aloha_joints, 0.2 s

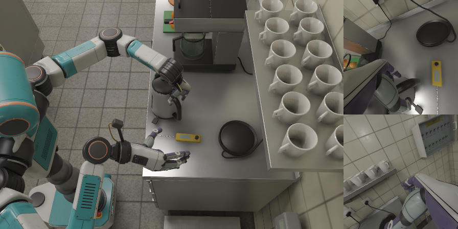R joints 101 48 -72 127 -136 83 -37, 545 -74 463, 60 65 -45, 74 -67 1, 93, tips 15 -10 122, 21 103 119, 4 105 123, -13 105 119, -28 101 98. L joints 82 49 -74 92 69 -98 79, 556 256 185, -31 -21 -93, -71 -60 38, 35, tips 15 -11 122, 16 -85 123, 7 -36 85, -8 -30 73, -18 -31 65. Torso joints 446. Camera 563 -416 1215, -3 50 -86, 100 2 -2
[1.437, 0.849, -1.291, 1.610, 1.197, -1.712, 1.378, 0.37, 0.015, -0.011, 0.122, 0.016, -0.085, 0.123, 0.007, -0.036, 0.085, -0.008, -0.030, 0.073, -0.018, -0.031, 0.065, 1.760, 0.832, -1.255, 2.214, -2.375, 1.443, -0.654, 1.00, 0.015, -0.010, 0.122, 0.021, 0.103, 0.119, 0.004, 0.105, 0.123, -0.013, 0.105, 0.119, -0.028, 0.101, 0.098, 0.446]

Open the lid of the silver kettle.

[1.439, 0.848, -1.290, 1.608, 1.197, -1.714, 1.376, 0.38, 0.015, -0.010, 0.122, 0.015, -0.085, 0.123, 0.007, -0.036, 0.086, -0.009, -0.031, 0.076, -0.018, -0.033, 0.067, 1.760, 0.832, -1.255, 2.214, -2.375, 1.443, -0.654, 1.00, 0.015, -0.010, 0.122, 0.021, 0.103, 0.119, 0.004, 0.105, 0.123, -0.013, 0.105, 0.119, -0.028, 0.101, 0.098, 0.446]
